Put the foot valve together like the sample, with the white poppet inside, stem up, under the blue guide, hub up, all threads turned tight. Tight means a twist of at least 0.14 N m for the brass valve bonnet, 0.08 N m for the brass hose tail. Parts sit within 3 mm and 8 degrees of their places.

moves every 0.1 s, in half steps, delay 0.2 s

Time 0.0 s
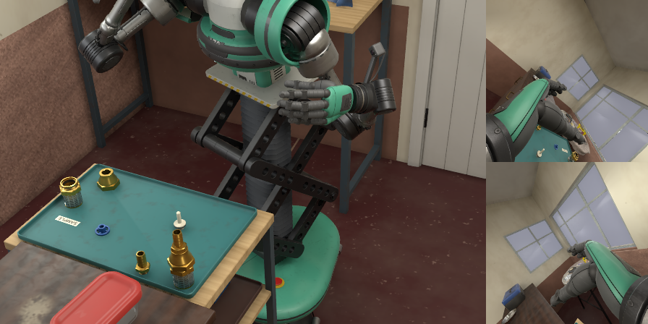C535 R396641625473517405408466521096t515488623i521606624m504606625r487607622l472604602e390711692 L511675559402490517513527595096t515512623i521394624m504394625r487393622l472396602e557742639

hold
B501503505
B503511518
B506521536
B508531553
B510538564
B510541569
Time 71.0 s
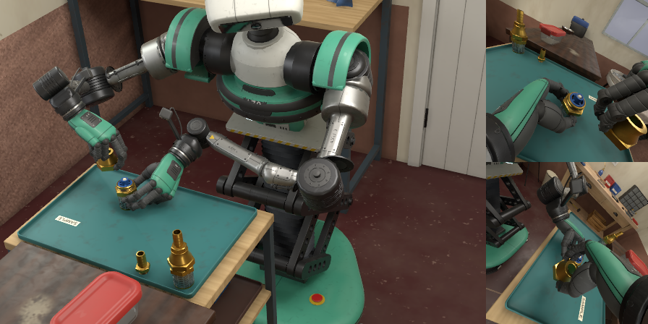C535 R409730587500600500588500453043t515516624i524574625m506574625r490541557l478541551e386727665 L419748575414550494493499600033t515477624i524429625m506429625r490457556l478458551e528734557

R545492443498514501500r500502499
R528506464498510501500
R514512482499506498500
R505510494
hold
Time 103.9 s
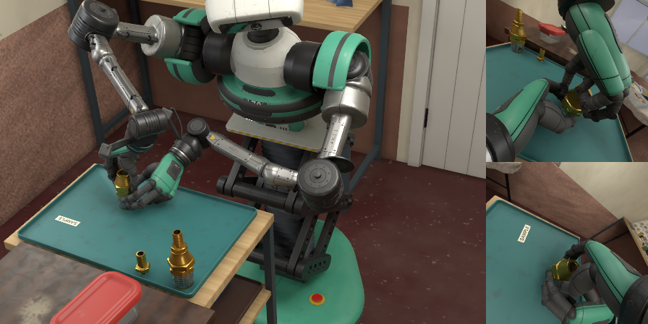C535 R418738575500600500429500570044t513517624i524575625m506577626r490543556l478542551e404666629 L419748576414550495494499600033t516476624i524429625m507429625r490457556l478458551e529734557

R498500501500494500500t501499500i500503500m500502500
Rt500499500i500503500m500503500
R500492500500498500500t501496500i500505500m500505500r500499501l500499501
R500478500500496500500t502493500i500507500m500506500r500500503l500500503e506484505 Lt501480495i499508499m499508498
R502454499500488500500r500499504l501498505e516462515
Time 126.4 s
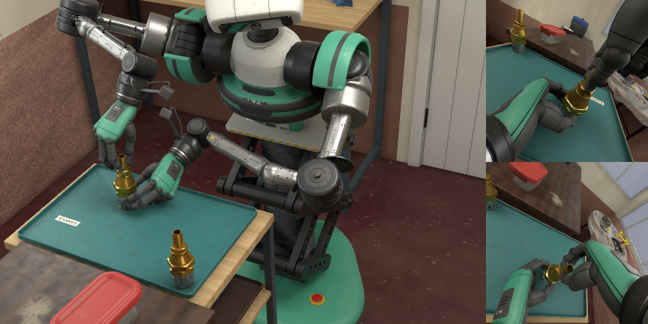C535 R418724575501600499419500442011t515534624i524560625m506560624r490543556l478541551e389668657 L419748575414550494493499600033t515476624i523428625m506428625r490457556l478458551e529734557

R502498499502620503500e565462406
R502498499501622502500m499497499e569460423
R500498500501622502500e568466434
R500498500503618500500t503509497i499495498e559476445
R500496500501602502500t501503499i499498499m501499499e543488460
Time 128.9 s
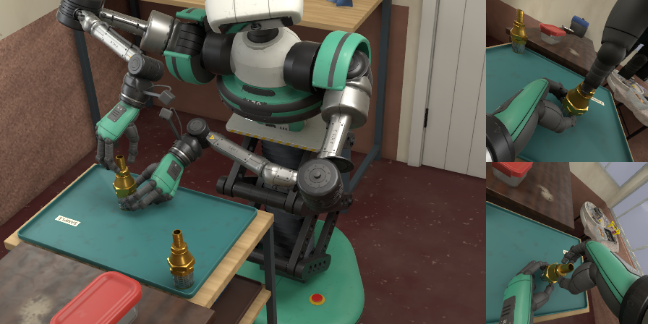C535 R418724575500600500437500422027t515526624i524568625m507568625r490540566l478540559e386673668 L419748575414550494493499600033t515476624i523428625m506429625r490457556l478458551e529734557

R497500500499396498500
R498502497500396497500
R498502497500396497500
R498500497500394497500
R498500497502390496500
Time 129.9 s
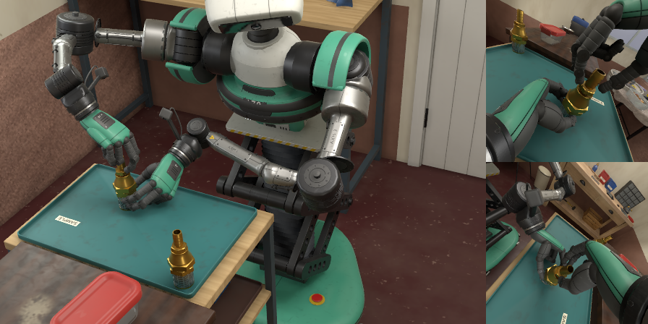C535 R418724575500600500596500471026t515526624i524567625m507568625r490540566l479539559e383685658 L419748575414550494493499600033t515476624i523428625m506429625r490457556l478458551e529734557

R502500499500474500500t500501500i500496500m500495500
Rt500499500i500496500 Lt498483495i500509498
R500500500501502502500t500503500i499500500m500500499
R500500500501528502500t501511497i499498499m499498498r500500498l500501499
R500500500498560501500t502520494i498493498m499493497r500500497l500500497 Lt499482495i499510498
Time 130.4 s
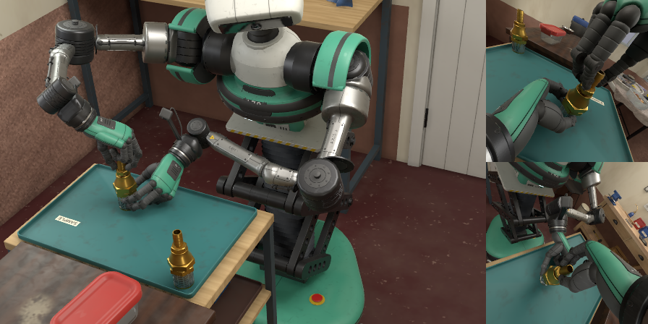C535 R418724575501600500600499506016t515529624i524561625m507560625r490540566l479539559e385685650 L419748575414550494493499600033t515476624i524428625m506429625r490457556l478458551e529734557

R498498504498590501500t502522492i498489497m499490497r500500497e483500583
R499498506498608501500i498488496m500492497r500500497l501500497 Lt500480495m500508498
R501498504498616501500t503519493r500500497
R501498502498616501500t503517495i499490497m500494498r500500497l501501498e499500578
R501498502499612498500t503515495i499492497m500495498r500500497l500500498 Lt501481495
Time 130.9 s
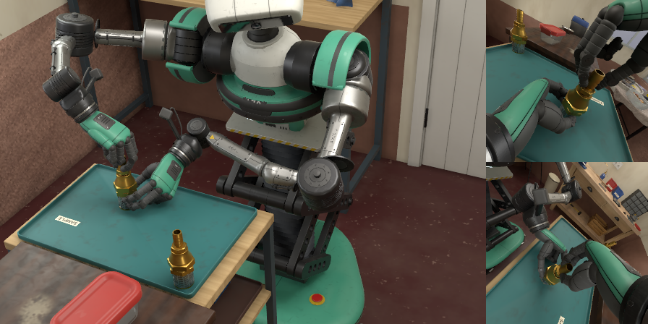C535 R417724575499600500582501443010t514534624i523561625m506557624r490540562l479539556e382685669 L419748576414550494493499600033t514476624i524429625m506428625r490457556l478458551e529734558

R503498500499606498500t503513496i499493498m500496499l500500498
R504498502498604501500t503511496i499494498m500497498r500501498l500500498e507476512
R504498502500606503500t503510497i499495498m500497499l500501498
R503498500501610502500t503509497m500498499r499501499
R502500499501614502500m500497499r499501499l500501499e518440431
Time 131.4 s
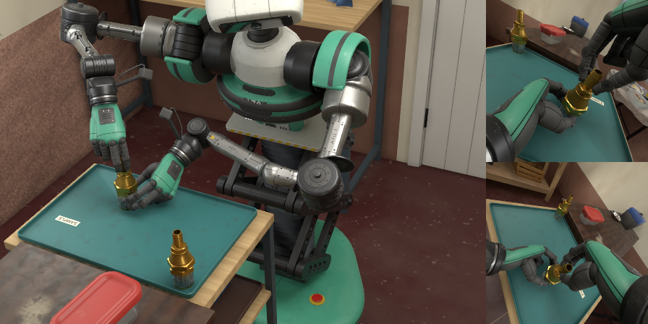C535 R418724575501600500501500400011t514533624i524561625m506558624r491540558l479540552e383681676 L419748576414550494493499600033t515476624i524429625m506429625r490457556l478458551e529734557

R499500498502618503500t504510497i498494498
R500498500502622503500t504512496i498493498m500496498r500501499l500501499e541428394
R502498499502622503500t504513496r500501499
R502498499501622504500i499492498m500496498r500502499e554452389
R500498497502620503500
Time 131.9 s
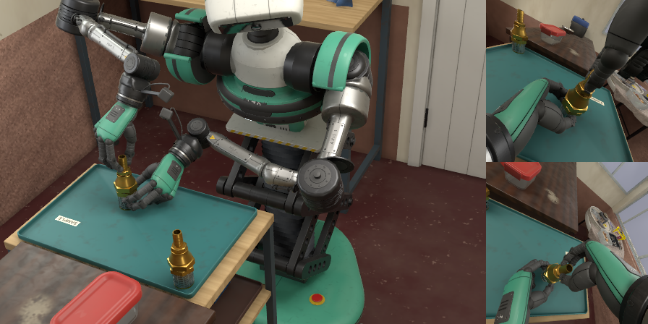C535 R418725575501600499415501447011t515533624i523561625m506558624r490542556l478541551e390667655 L419748575414550494493499600033t515476624i524429625m506429625r490457556l478458551e529735557

R502498499501620502500e564464412
R502498499501620502500e572458426
R500496500502622503500t503511497e570464437
R499496498501616502500t502507498i499495498m500498499e559478448
R499496498501598502500t500502500i500499500m500499500e542488463
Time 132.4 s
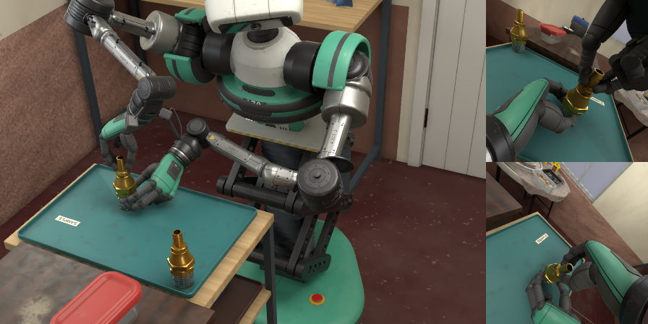C535 R419725575500600499412501548011t515534624i524561625m506558624r490543556l478542550e406658635 L419748575414550494493499600033t515476624i524428625m506429625r490457556l478458551e529734557

R500496500502578499500t500499500i500501500m500501500e558468474
R498496501500550500500t500499500i500502500m500501500e556464485 Lt500482496
R500496500498522501500t501498500i500502500m500502500
Rt501498500i500503500m500503500
Rt501498500
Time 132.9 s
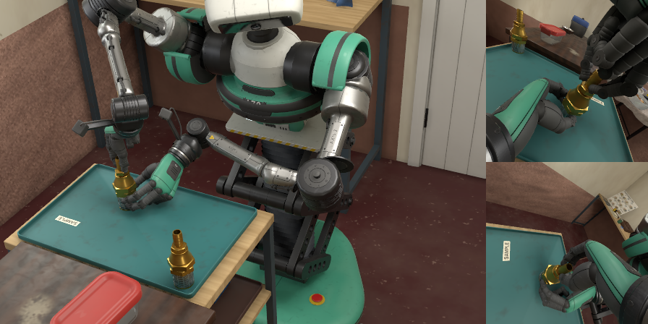C535 R419724575500600500463500593015t514531624i524563625m506559624r490543556l478542550e417652629 L419748575414550494493499600033t515476624i524428625m506429625r490457556l478458551e528735557

Rm500503500r500499501l500500501 Lt500483496i499509498m500507498
Rt500499500m500503500r500498503l501497503
R500498500500488500500t500496500i500503500m500505501r500497504l500499504 Lt500484496m500506498
R500500500502456499500m500505501r500499506l501498504
R501500502502424499500r500499504l500500505e498480527
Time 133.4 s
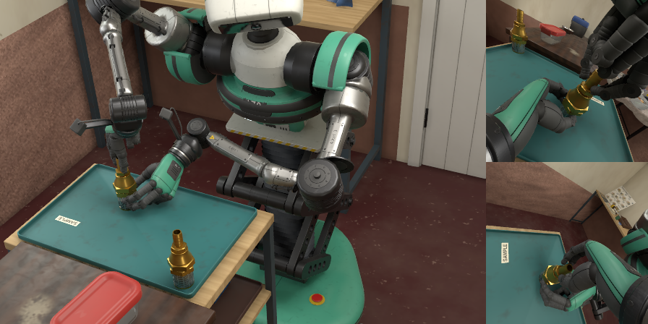C535 R419724575500600500462500593021t515529624i524566625m506564624r490541558l479540553e417652629 L419748575414550494493499600033t515476624i523428625m506429625r490457556l478458551e528734557

R502500503502398499500e476488541
R502498503500386500500r500500502l500500503e443508553
R501500502499382498500r500500502e416534561
R501500502499382498500r500500502e413544571
R501500502500382500500r500500502e413558578
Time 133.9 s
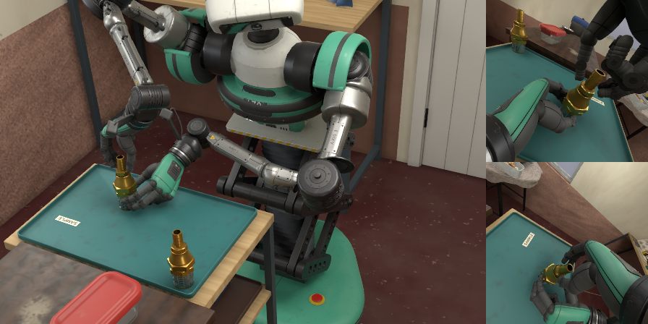C535 R419725575500600500408500539028t515526624i524569625m506568625r490540564l478539559e407652640 L419748575414550494493499600033t515476624i523428625m506429625r490457556l478458551e528734557

R501498502500380500500e419566589 Lt500483496m500507499
R498498501500382500500
R498498501500382500500
R498500501502380499500e455570604
R498502501500382497500
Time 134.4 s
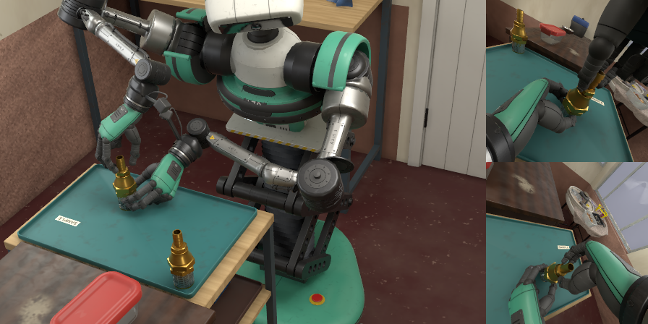C535 R418724575500600500420500440028t515526624i524569625m506568625r490540566l478539559e388668662 L419748575414550494493499600033t515476624i523428625m506429625r490457556l478458551e529734557

R497502500499390498500
R497500500499396498500
R499500498500396497500e493530520 Lt500484496m500506498
R498500497500396497500
R496500495500394497500
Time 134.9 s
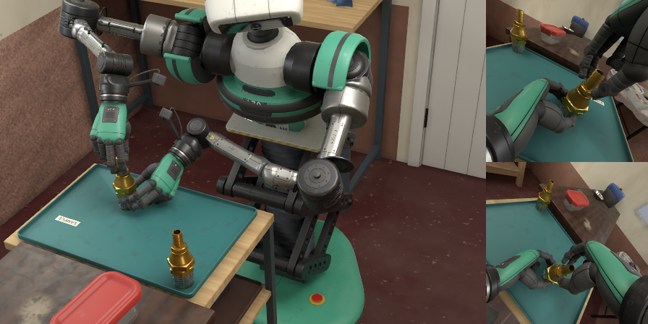C535 R418725576499600500515501401028t515526624i524569625m506568625r490540566l478539559e383682677 L419748575414550494493499600033t515476624i523428625m506429625r490457556l478458551e529734557

R498502497502390496500
R500500497502386496500
R502500496500382497500i499499500m500499500
R502500496499388498500t500504500i499495500m500495500
R502500496500400500500i500495500
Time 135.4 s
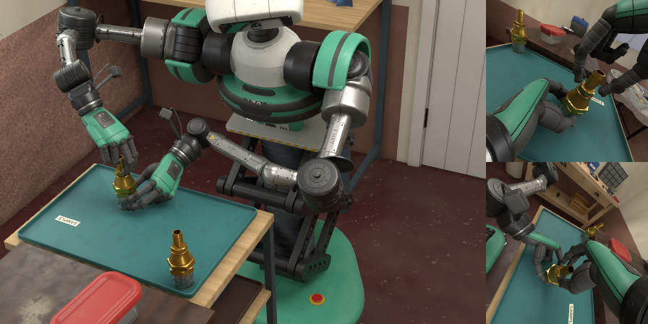C535 R417724575500600500585500448028t515526624i524569625m506568625r490540566l478539559e383685663 L419748575414550494493499600033t515476624i523428625m506429625r490457556l478458551e529734557

R502498499502432499500t500504500i500495500m500495500e516492435
R503498500502468499500t500504500i500495500m500495500
Rt500501500i500499500m500499500
Rt500508498i499497499m500497498r500500499l501500499
R498502501500522503500t501516494i499494497m500494496r500500497l501500497
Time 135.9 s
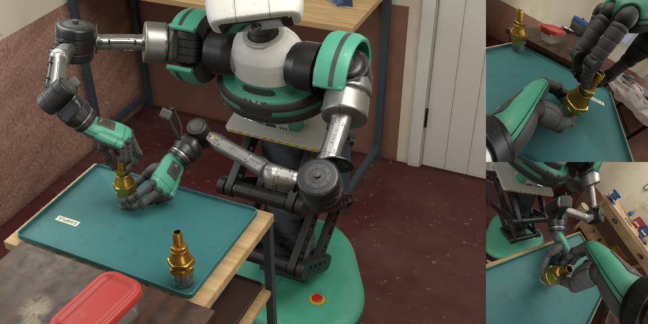C535 R418724574501600500600499507016t516530624i524561626m506561625r490540566l478539559e385684650 L419748575414550494493499600033t515476624i523428625m506429625r490457556l478458551e529734557

R500502500500554503500t502520493i499491497m499492496
R500500503500586500500t502519493i499491497r500500497l501500497
R500498503500606500500t503520492i498490496m499492496r500500497e487502592
R500498503498612501500r500500497l500500498
R501498502498612501500t503521492i498488496m500491497r500500497l500500498
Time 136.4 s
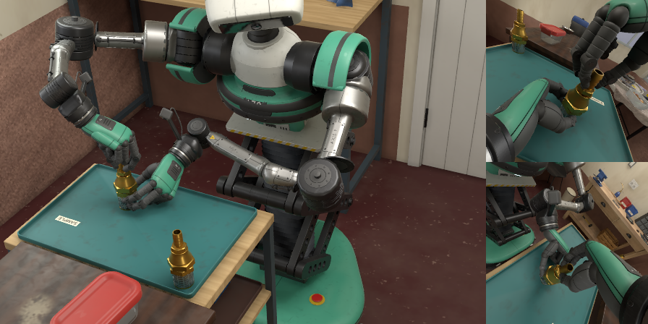C535 R417725575500600501589501455010t515534623i524560625m505559623r490540562l479539555e382685663 L419748575414550494493499600033t515476624i523429625m506429625r490457556l478458551e529734557

R502498503497610500500t503520493r500500497l500500498
R502498503498606501500l500501498e506490541
R504500502498604501500t503519493i498490496m501493497r500501498
R503500500501606502500t503517494i498491497m501494497l500501499
R503498500501608502500t503515495i498493498m500495498l500501499e509456468
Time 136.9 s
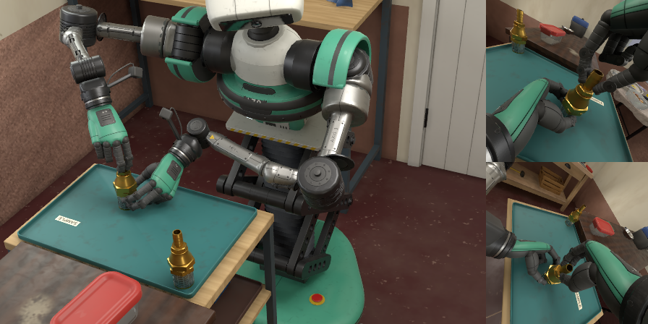C535 R418725575500600500524500403010t515533623i524559625m505558624r491540558l479540552e383684677 L419748576413550494493499600033t515476624i524429625m506429625r490457556l478458551e529735557

R501500502501612502500t503514496r499501499
R501500502501618502500t502513496l500501499e526430418
R502500499501620502500m500495498r499501499
R500500497502622503500t502512496i499493498m500496499r500502499e547434387
R502498499502622503500
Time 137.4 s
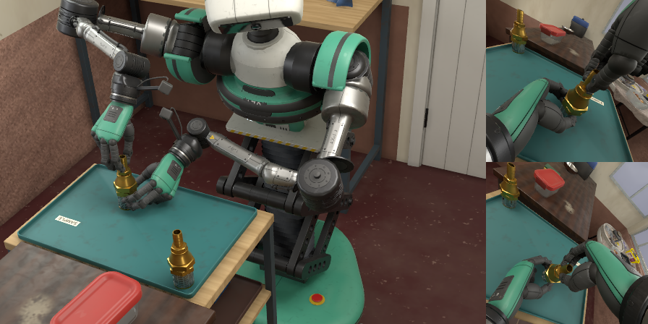C535 R418725575501600499433500426011t515533624i523560625m506559624r490541557l478541551e387670662 L419748576414550494493499600033t515476624i523429625m506429625r490457556l478458551e529734557

R502498499502622503500t503512496e556462395
R502500499502620503500e561464409
R500498500502620503500e569460423
R500498500501620502500e563470435
R502498499501620502500e559478445
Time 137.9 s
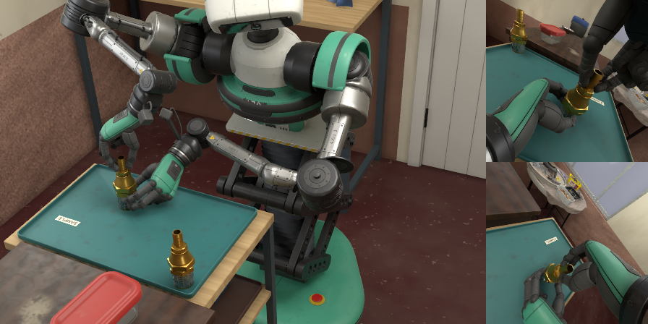C535 R418725575500600499402500522011t515533624i523560625m506559624r490543556l478542551e402660638 L419748575414550494493499600033t515476624i523429625m506429625r490457556l478458551e528734557

R500498497500604500500e544488459
R500498500500584500500e554472472
R498498501500558500500e561460484
R500496500500530500500 Lt500483496
hold
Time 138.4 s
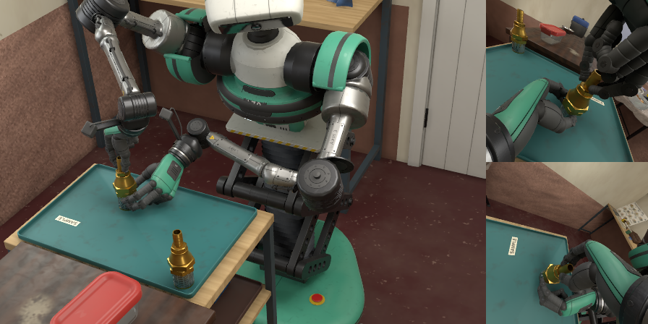C535 R418725575500600500456500590011t516534624i523561625m506559625r490543556l478542551e416653629 L419748575414550494493499600033t515476624i523429625m506429625r490457556l478458551e528734557

hold
hold
Rt502511497i499492497m500495498
hold
R501496502
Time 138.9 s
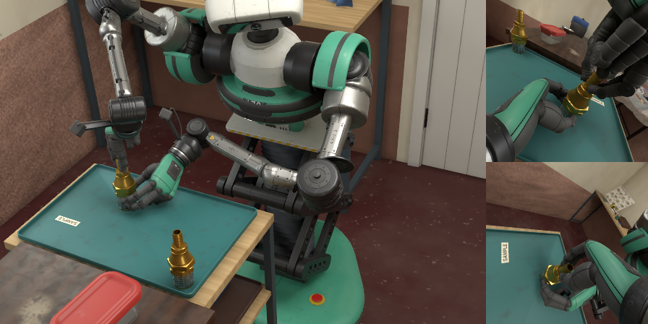C535 R419725574500600500463500593011t516533624i524560625m506558625r490543556l478542551e417652628 L419748575414550494493499600033t515476624i523429625m506429625r490457556l478458551e529734557

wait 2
R501496502500498500500t501505499i499496499m500498499
Rt499500500i500499500m500499500
R501496502500498500500t500499500i500501500m500501500
R501498502500494500500t500499500i500502500m500502500
R501498502500468500500t500498500i500502500m500503500
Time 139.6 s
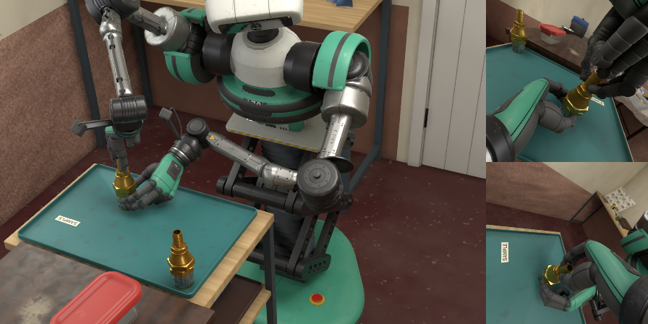C535 R419725575500600500462500593014t515531624i524561625m506559625r490543556l478542551e417652629 L419748575414550494493499600033t515476624i523429625m506429625r490457556l478458551e528734557

R501500504500436500500t500498500i500503500m500503500e499480526
R502500506500406500500t500492500i500508500m500510500r500499504l500499503e482484539
R502500506502390499500t500489500i500511500m500513500e450502550
R504500505502384499500r500497504l501498506e423528558
R501500504502382499500m501505500r500499505l500499503e416538568
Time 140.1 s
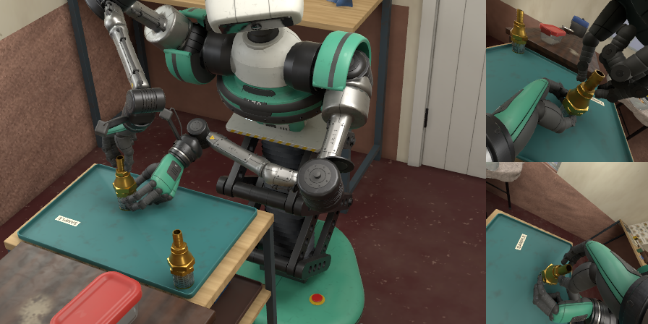C535 R419725576500600500411500546035t515522624i524572625m506572625r490542559l478540554e413650636 L419748575414550494493499600033t515476624i523429625m506429625r490457556l478458551e529734557

R500504503499382498500r500499505l500500503e412556576
R498506501499382498500r500500504l500500502e413570583
R498508501499382498500
R497508500500384500500l501500502e436578598
R498510501500396500500r500500501e450580590
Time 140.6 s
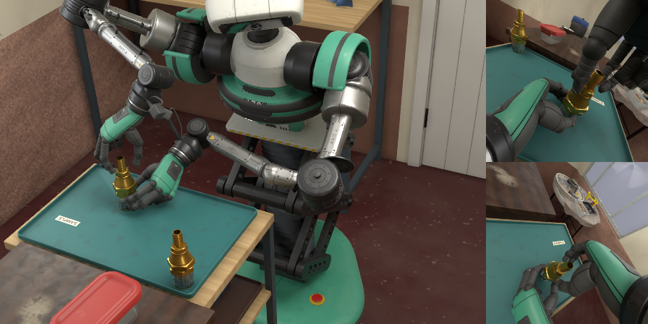C535 R418726576501600500411501455041t515519624i524574625m507574625r490540565l478539558e391664656 L419748575414550494493499600033t515476624i523428625m506429625r490457556l478458551e529734557

R497510500500414500500t500503500i500497500m500498500l501500501e465566576
R497506500499448498500t500509500i500491500m500492500
R500502500499478498500t500506500i500494500m500494500
Rt500506499i499498499m500498499r500500499l500500499
Rt501513496i498495498m499496498r500500497l500500497
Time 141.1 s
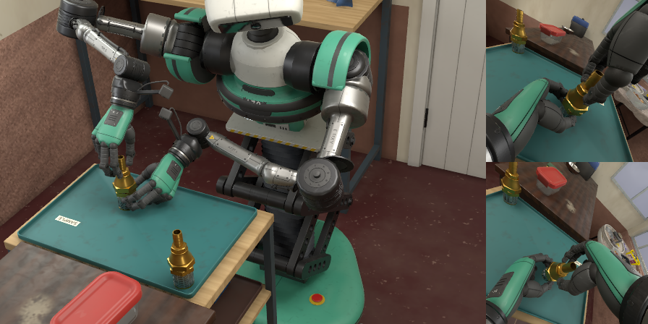C535 R418727576500600500453500412029t515525624i524569626m507569625r490540566l479539559e384677671 L419748575414550494493499600033t515476624i524429625m506428625r490457556l478458551e529734557

R500502500t502523492i498490497m499491496
Rt502518494m500492497r500500497l500500497
Rt502518494i499487497m500489497r500500497
R500500500500504500500t502518494i499486497m500489497r500500497l501501498
R500500500500526500500t502519494m500489497r500500497l501501498
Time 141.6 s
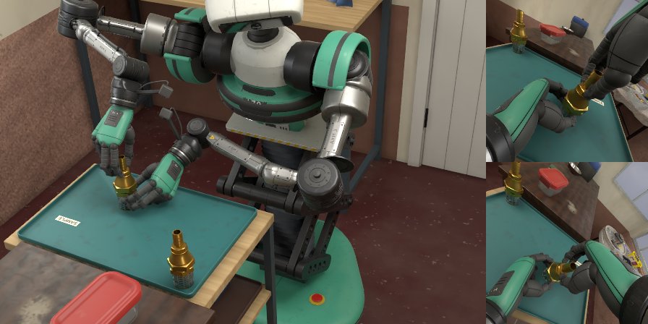C535 R418728576500600500453500412022t515531623i524568625m506568624r490540562l479540555e384677671 L419748575414550494493499600033t515476624i524429625m506428625r490457556l478458551e529734557

R501500502500550500500t503523492i498485496m500488496r500500497l500501498
R503500500501570502500m500489496l500500498
R503502500501580502500t504525491i497484495m499487495r500501498l500500498e527452427
R503502500501586502500t504524491l500501498
R501500502500586500500
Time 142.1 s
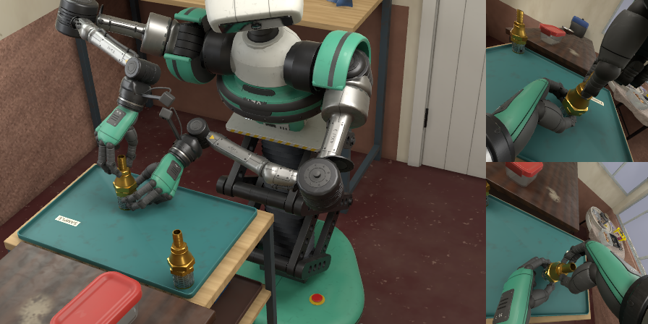C535 R418727576500600500415500447020t514532623i524567625m506566624r491541558l479541552e388670660 L419748575414550494493499600033t515476624i524429625m506428625r490457556l478458551e528734557

R503500500500578500500t504523492m500489496r499501499e535474431
R502500499501570502500t504522492m501490496
R503500500501572502500t504521493i498485496r499501499
R502502499501576502500t504520493m501491497r500502499e540478447
R502502499500576500500i498486496e543472455
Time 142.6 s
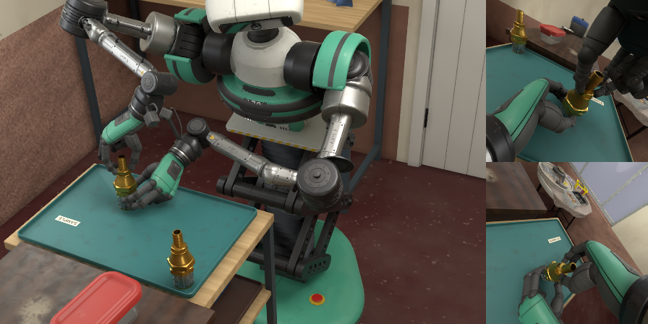C535 R419727576500600500400500505020t515531623i524567625m506565624r490542557l478542551e396664642 L419748576414550494493499600033t515476624i524429625m506428625r490457556l478458551e528734557

R500500500500572500500t504519494m500492497e545470463 Lt502483496m499507498
R500500500500562500500t505518494i497487496
R499500498500548503500t506517495i497488497
R499500498500528500500t507516495i498489497m499492497
R500502500500510500500t508516495e506496495
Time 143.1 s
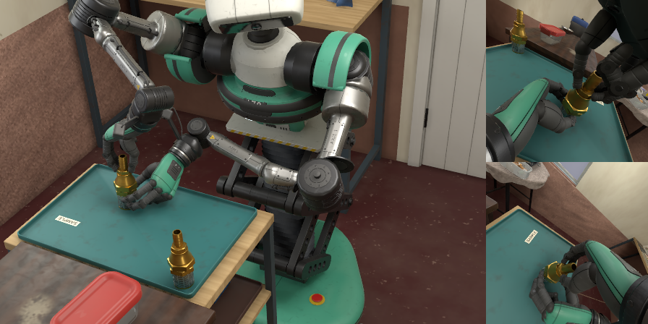C535 R419727576500600500419500558020t512531623i524566625m507566625r490543556l478542551e405660633 L419748576414550495493499600033t515476624i524429625m506428625r490457556l478458551e528734557

Rt509516496i498490497m499493497
R501500502
hold
hold
R498502501500498500500t507512497i498492498m500496499
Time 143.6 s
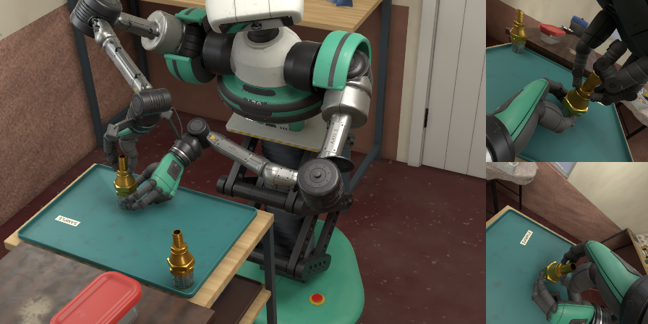C535 R419727576500600500421500562020t513531624i525566625m505564624r490543556l478542551e405659633 L419748576414550495493499600033t515476624i524429625m505429625r490457556l478458551e529734557

R500502500500496500500t502504499i499497499m500499499
R500500500500494500500t500499500i500501500m500501500
R500498500500494500500t502501500i499498499m501500500r500497510l501497509
R500484500500494500500t503509498i498493498m501497499r500497508l501498507
R500462500498496501500t503518495i498489497m500493498r500499503l500499503
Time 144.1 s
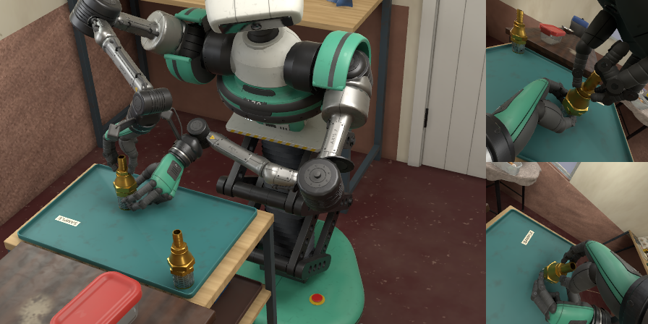C535 R419727575500600500419500558022t513529624i525568625m506565624r490542558l479540553e405659634 L419748575414550494493499600033t515476624i524429625m505429625r490457556l478458551e529734557

R498430504497492502500t502513497i498491498m500495499r500500497l500500498
R496406511495486504500t501503499i499497499m500499500r500500498
R484400529489472506500t501498501i500499500m500503501r500500501l501500501
R473414550483458508500t500489502i501507501m500507501r500500502l500500502e468478604 Lt500487497i500507498m500504499
R462432569479446508500t499483502i501513501m500513501r500500503l500500503e449500639 Lt500496500i500503500m500502500
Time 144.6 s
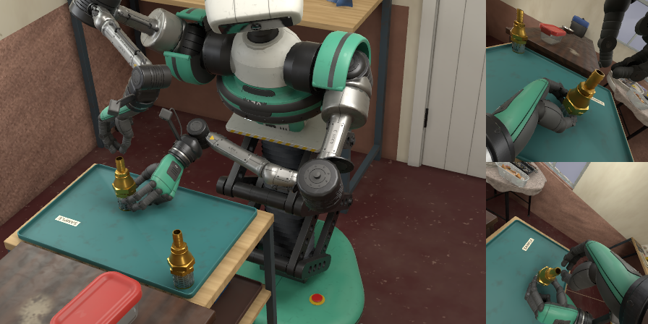C535 R418710578498600495412500548007t515539622i523561624m506561623r490540562l479539556e404654642 L419748575414550494493499600033t516476624i523428625m505429625r490457556l478458551e528734557

R459442579478438507500t500482502i500514501m500514502e434542652 L500496503t500501500i500499500m500499500
R459456579475436504500t500487501i500509501m500510501r500500502l500500502e424594648 Lt500501500i500499500m500499500
R457468573476440501500r500500502e431630635 Lt500502500i500498500m500498500
R463496558480452500500i500501500e453630611 Lt501502500i500498500m500498500
R476522541484464499500e477612582 Lt500507500i500495500m500494500r500501501l500501501
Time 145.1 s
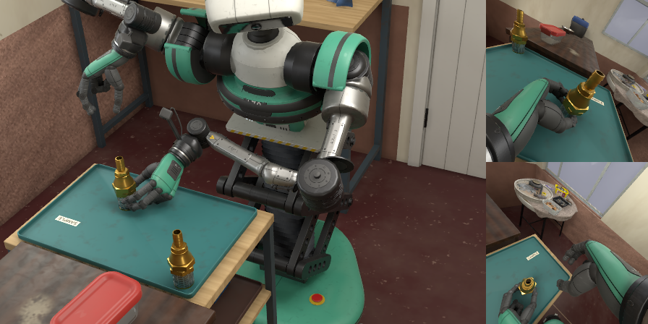C535 R408696596501596473400501498044t515518624i524577626m506577625r490540565l478539559e388669679 L419748575414550494493499600037t516479625i524426625m505427625r490457556l478458551e528734557

R488534521492478499500e491576552 L502498499t500510500i500490500m501491500r500500503l500500503
R496532508496490498500e496546525 L504498499t499508500i500490500m501493500r500501504l500501504
R500522500 L514494499i500497500r500503505l501503504
R502508499500500500500 L526486501i500502500r500502506l501502505
L540476503
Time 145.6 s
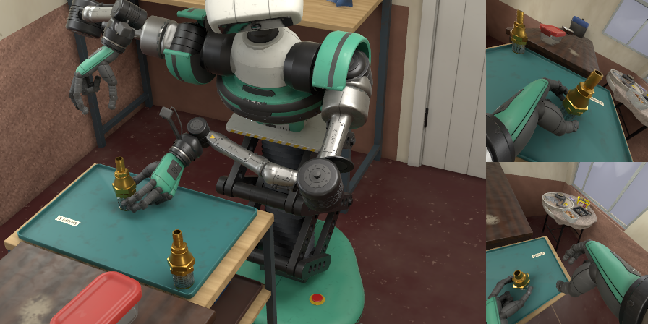C535 R404703601507594466402500480045t515517624i524577625m506577625r490540566l478539560e385687691 L421747575414550494493500600057t516489625i524416625m506418625r490459561l478461556e529734557

L551464504r500500502e531486484
L556446505r500500502l500500501e533478480
L558432504e530474480
L555432503e525476484
L547436502l501500501e519478486
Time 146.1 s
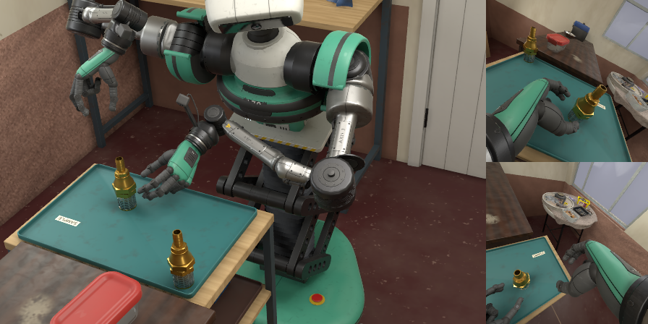C535 R404703601507594466402500480045t515517624i524577625m506577625r490540566l478539560e385687691 L433736576413550494493499600056t515489625i524418625m506418625r490460566l478461559e537731553

L534452502
L521468502
L511484502
hold
hold
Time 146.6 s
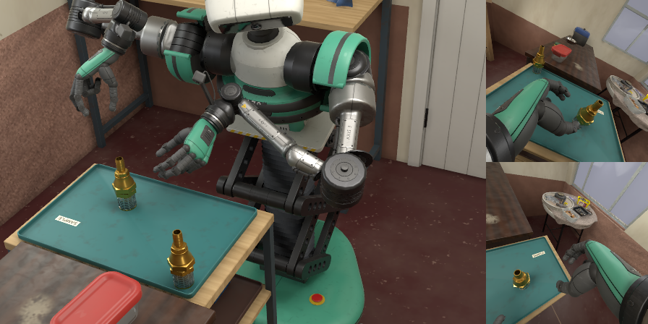C535 R404703601507594467402500480045t515517624i524577625m506577625r490540566l478539560e385687691 L441726577414550494493500600056t515489625i524418625m506418625r490460566l479461560e540727551

hold
hold
R500500500
R499502498 L500500497
hold
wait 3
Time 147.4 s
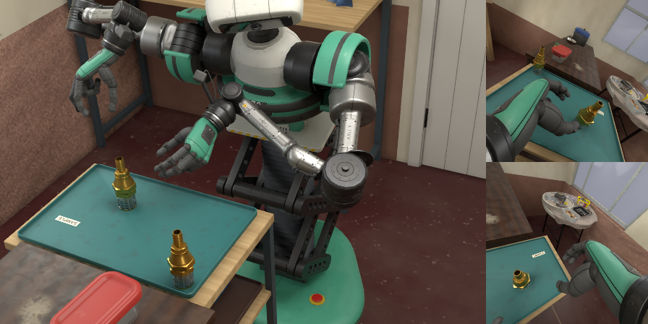C535 R404703601507594467402500480045t515517624i524577625m506577625r490540566l478539560e385687691 L441726576414550494493500600056t515489625i524418625m506418625r490460566l479461560e540727551

hold
hold
hold
hold
hold
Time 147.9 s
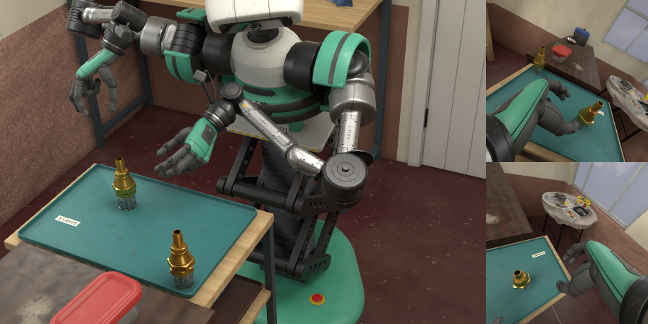C535 R404703601507594467402500480045t515517624i524577625m506577625r490540566l478539560e385687691 L441726577414550494493500600056t515489625i524418625m506418625r490460566l479461560e540727551

hold
hold
hold
hold
hold
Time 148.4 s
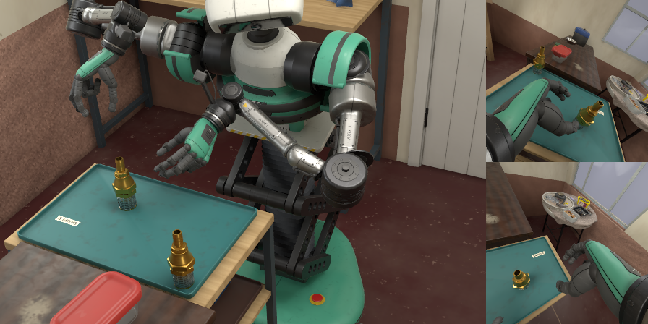C535 R404703601507594467402500480045t515517624i524577625m506577625r490540566l478539560e385687691 L441726577414550494493500600056t515489625i524418625m506418625r490460566l479461560e540727551

done
